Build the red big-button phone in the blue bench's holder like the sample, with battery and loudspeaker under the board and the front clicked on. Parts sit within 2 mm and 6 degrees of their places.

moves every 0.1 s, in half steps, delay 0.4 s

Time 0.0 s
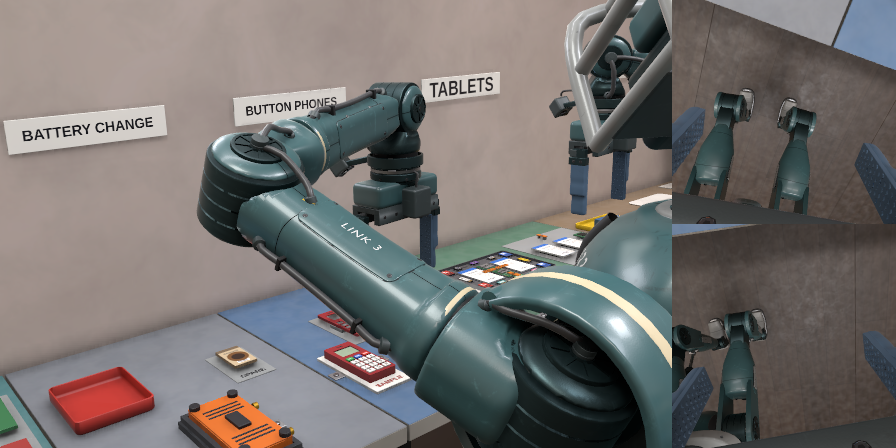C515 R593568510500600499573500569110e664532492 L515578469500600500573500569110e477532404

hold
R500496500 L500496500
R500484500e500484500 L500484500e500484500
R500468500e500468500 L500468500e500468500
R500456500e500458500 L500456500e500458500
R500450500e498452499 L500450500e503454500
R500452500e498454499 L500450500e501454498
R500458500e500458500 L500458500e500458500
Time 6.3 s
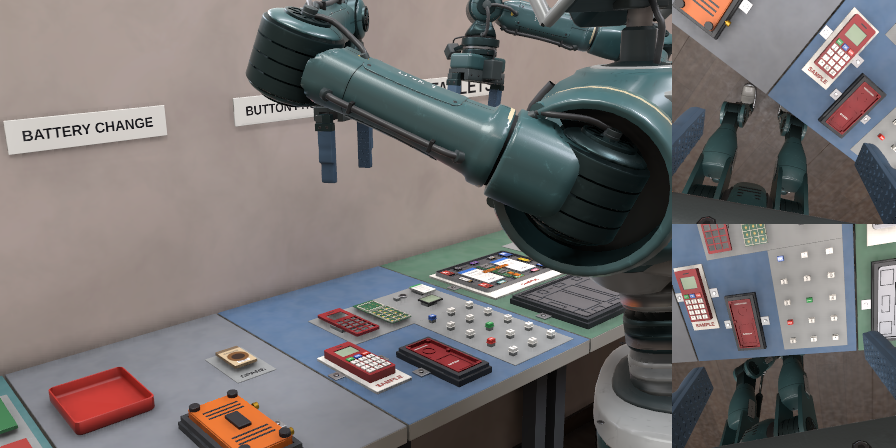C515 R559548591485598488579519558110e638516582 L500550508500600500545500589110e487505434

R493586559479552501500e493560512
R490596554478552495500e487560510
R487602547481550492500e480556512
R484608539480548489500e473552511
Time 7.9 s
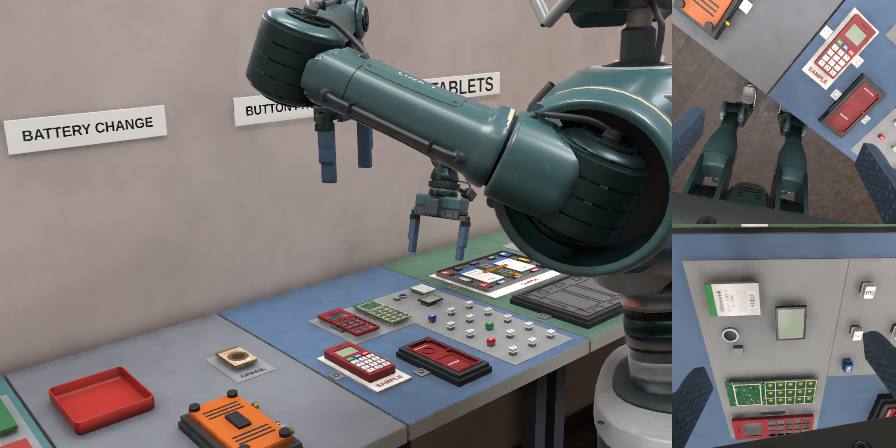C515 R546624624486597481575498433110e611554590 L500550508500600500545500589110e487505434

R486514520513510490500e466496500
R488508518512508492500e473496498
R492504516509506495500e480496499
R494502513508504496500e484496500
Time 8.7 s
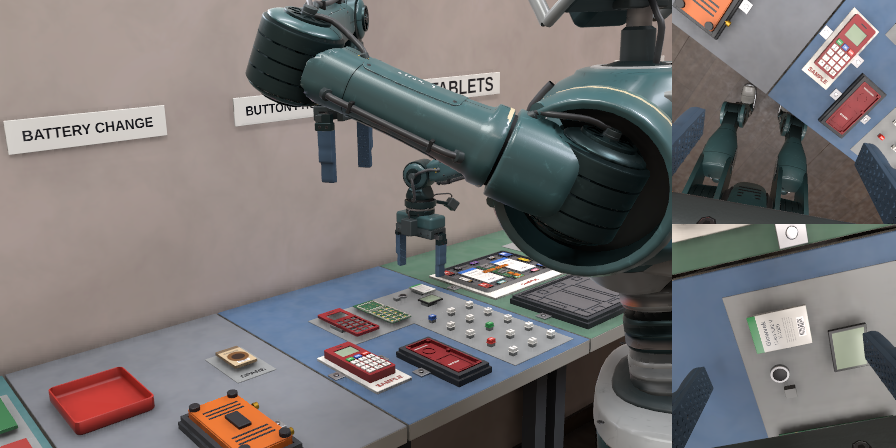C515 R540632632500600499562500422110e597553590 L500550508500600500545500589110e487505434

R503510500502500501460 L500500497
R504520501502500501460 L499500492
R506524502500500500460 L498500483
R504522501500500500463 L499500476
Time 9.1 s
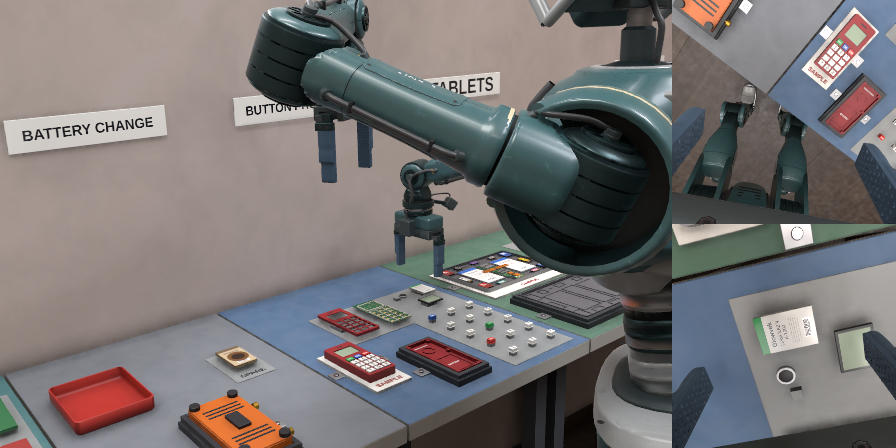C515 R539632632500600500562500421110e596553590 L500550508500600500545500589110e487505434

R504522501 L498500467
R506522502 L497500459
R504522501 L495500452
R504522501 L496500448
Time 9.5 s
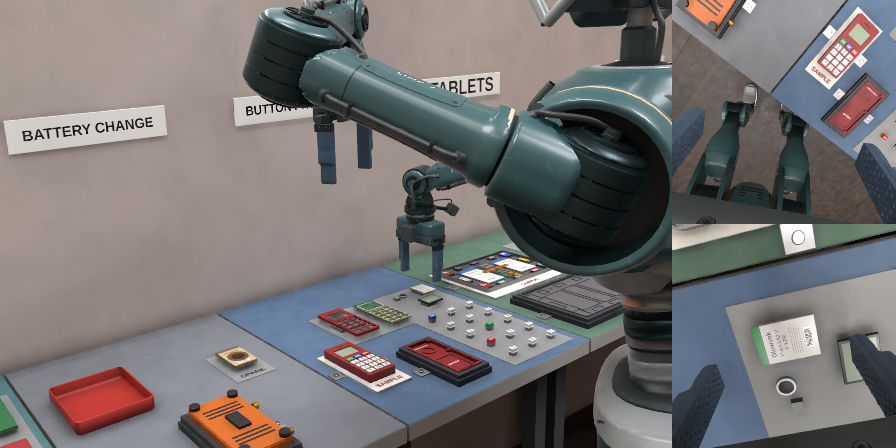C515 R540637632500600500562500421083e596555590 L500550505500600500545500589110e486505430

R504518501 L496500442
R500514500 L495500437
L495500434
R500504500500500500484 L495500434e501504433
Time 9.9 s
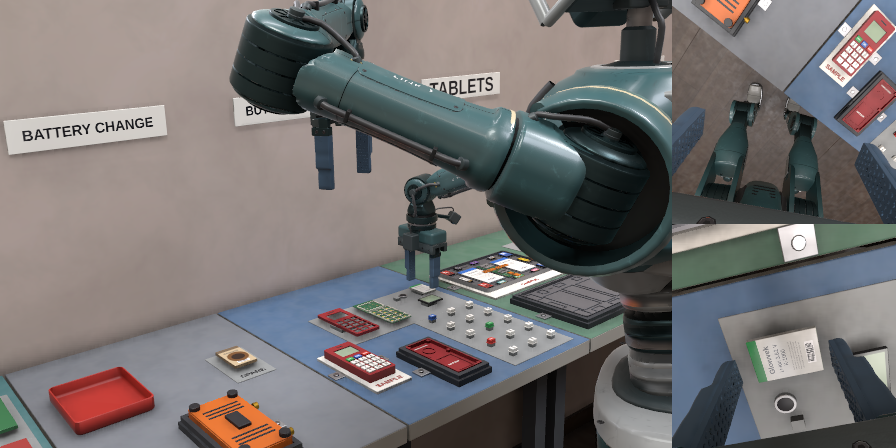C515 R542642633500600500562500421064e595557589 L499550494500600500545500589110e484506421

L495500434e503504433
R500498500 L496500432498500499500e505510434
R500482500 L497500435e508512437
R502468494 L495500437e510514438
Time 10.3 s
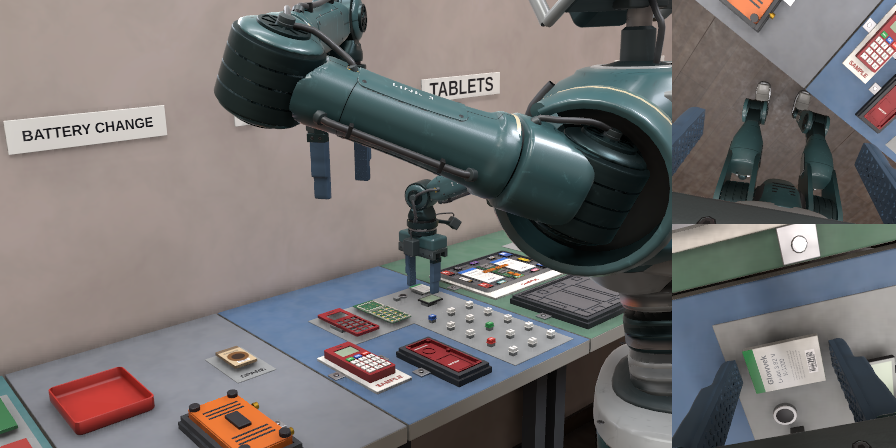C515 R542644633500600500561500421062e594558588 L498550480500600501545500589110e483507406

R502468466 L497500441e511514442
R503474430 L498502446e512514445
R505486409498500499500 L497500451e514512452
R506496399496500499500 L496500458
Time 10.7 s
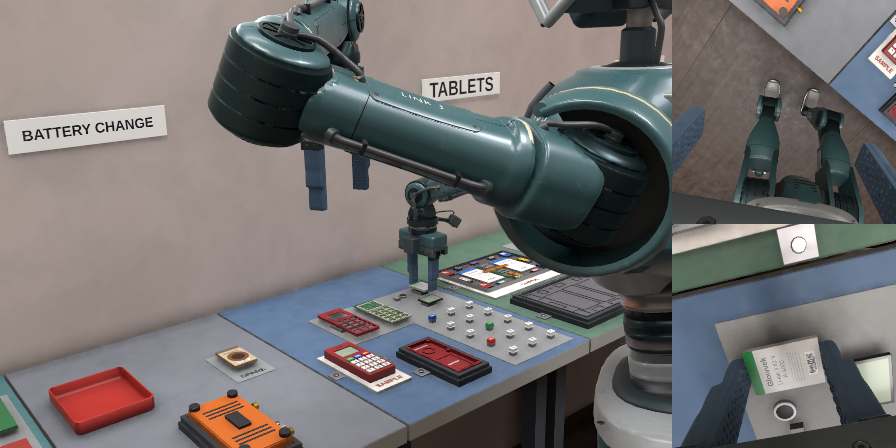C515 R542640632500600500561500421051e596556589 L497550466500600500545500590110e485510392

R505502393 L497500466
R504502394496500499500 L499500473
R502502393 L498500480
R502500393496500499500 L499500489
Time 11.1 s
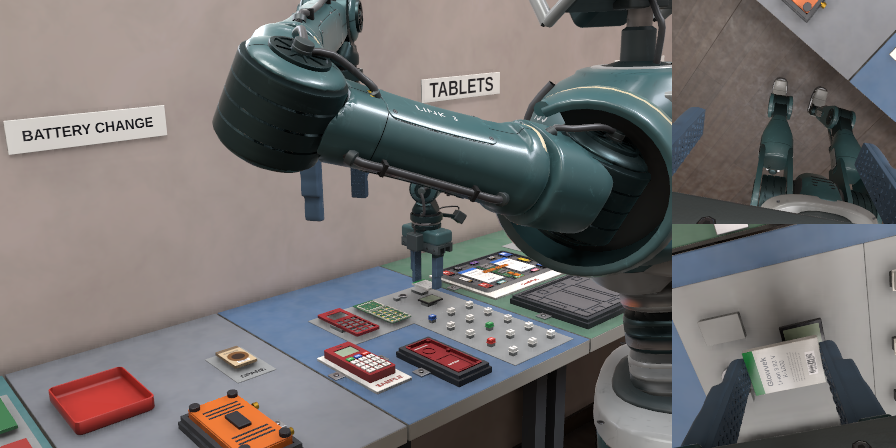C515 R542637614500600499562500421051e607552591 L496550455500600500545500590110e488513381

R504502394 L498500496501500498500
R505502393
R505500393497502500500e490504500 L500500500500500500500
R504500394496502499500e482504500
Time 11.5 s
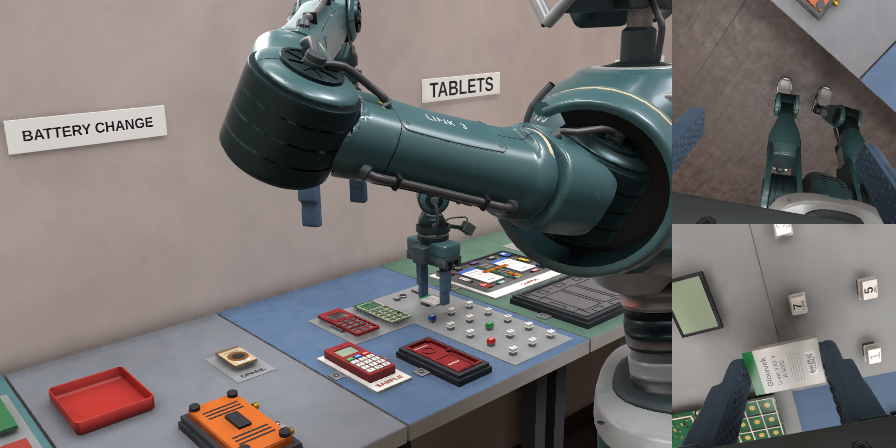C515 R543637590500600497561497421051e611552591 L495550450500600500545500590110e489514377

R501502395496500499500
R503502396
R503502402497500500500
R502500413
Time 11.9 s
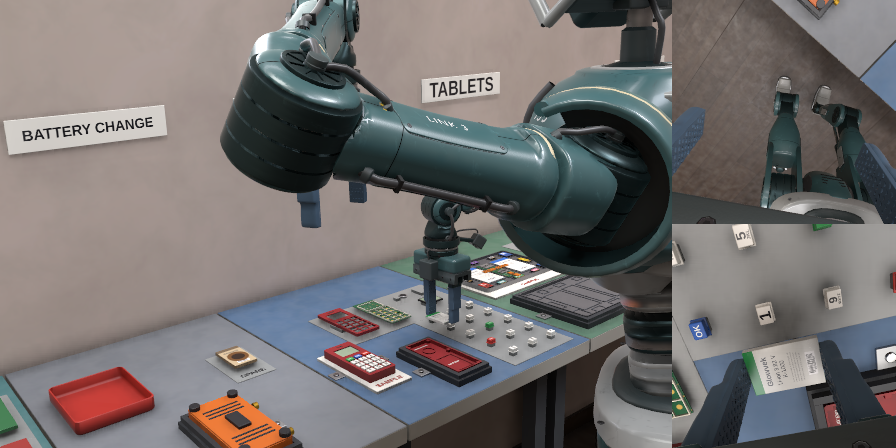C515 R544637566501600495561496421051e609553591 L495550450500600500545500589110e489515377

R502502429497500500500
R502506444497500500500
R501510464
R501512483
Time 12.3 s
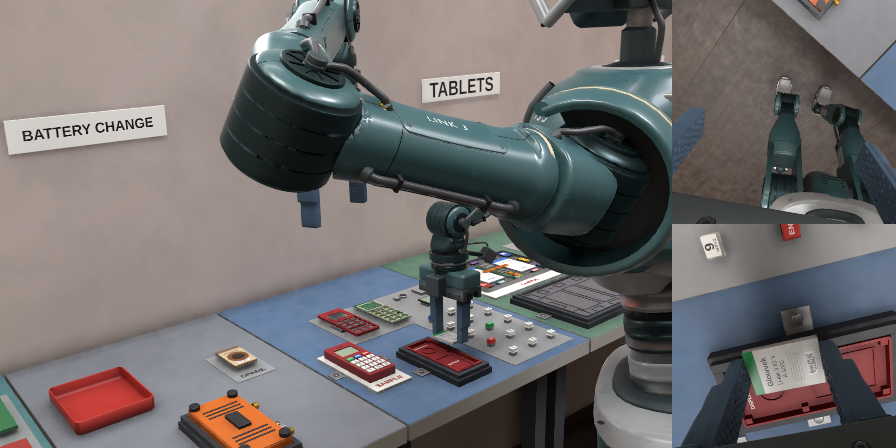C515 R545637545501600493561494421051e602558589 L495550450500600500545500589110e489514377

R499508494
R498504499
R500502500
hold
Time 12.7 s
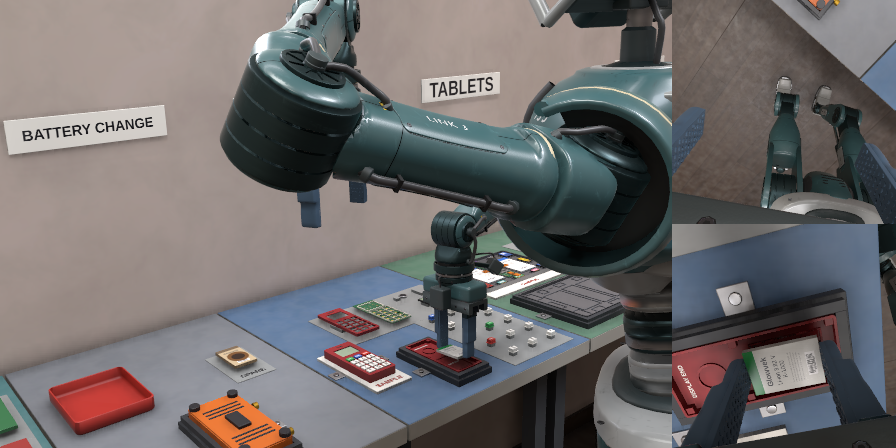C515 R545639536501600492561493421051e598561588 L495550450500600500545500589110e489514377

hold
hold
R498504496497500500500
R498508493494500501500
R499508494
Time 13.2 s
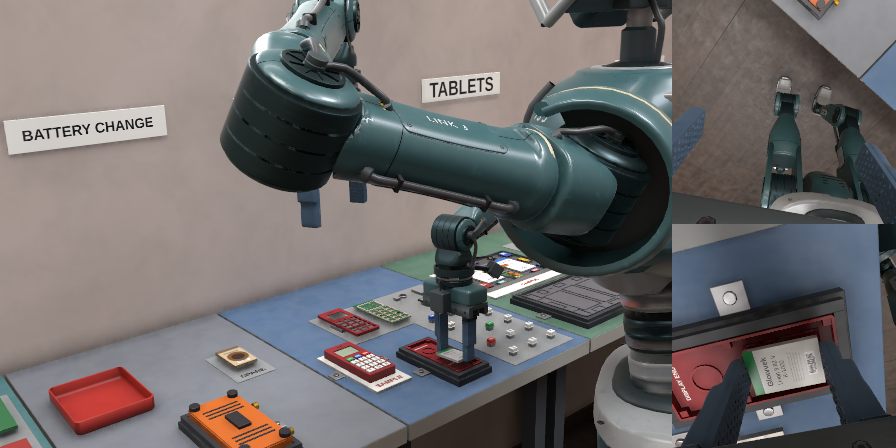C515 R545640536501600491561493421051e598562588 L495550450500600500545500589110e489514377

R498506499499502502500
R500504503
R502502507
R501500506503498500500
R500502503505498497510
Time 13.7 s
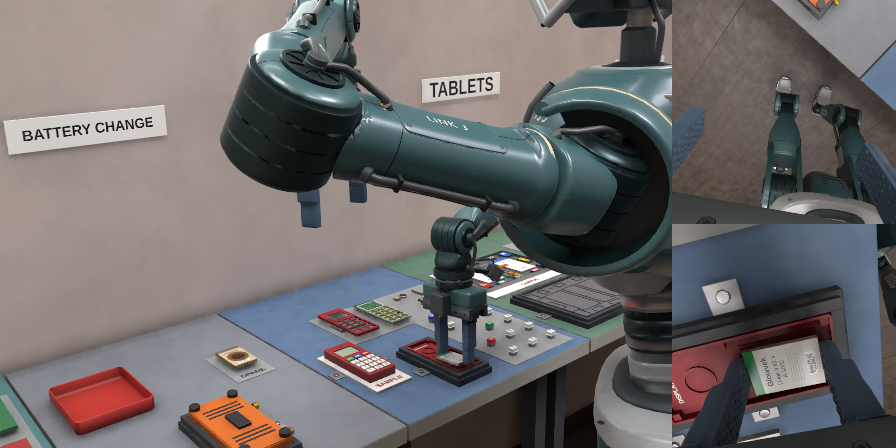C515 R545641535500599489561491421051e598563588 L495550450500600500545500589110e489514377

R500502500504500498503
R498498499
R501486498
R499474502
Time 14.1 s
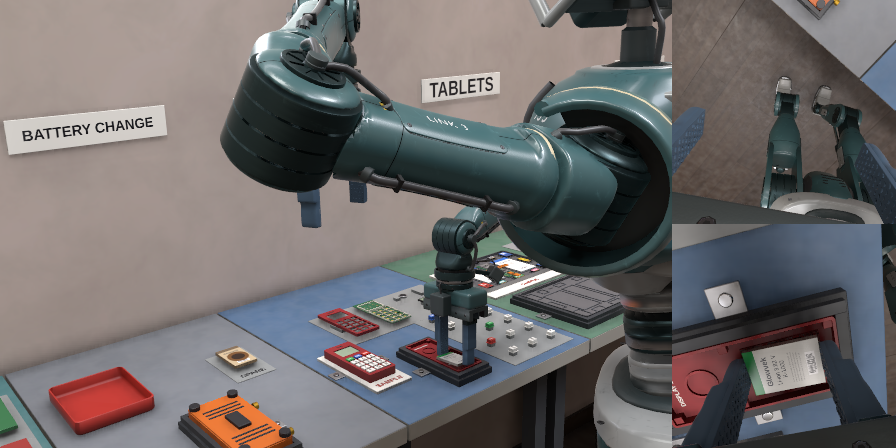C515 R545641536500600490561492421052e598563588 L495550450500600500545500590110e489515377

R497476513500498500500
R494484529500494500478
R491492555501488498500
R488496581503482500500
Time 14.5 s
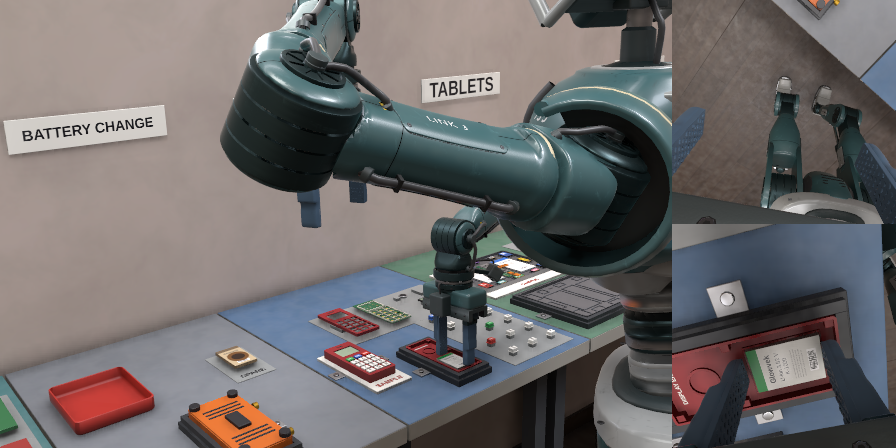C515 R545640536501600491561493421054e598562588 L495550450500600500545500590110e489514377

R485498594503478500500
R483500600503476500500
R483500600502474501500
R484498601502474501500e505480504
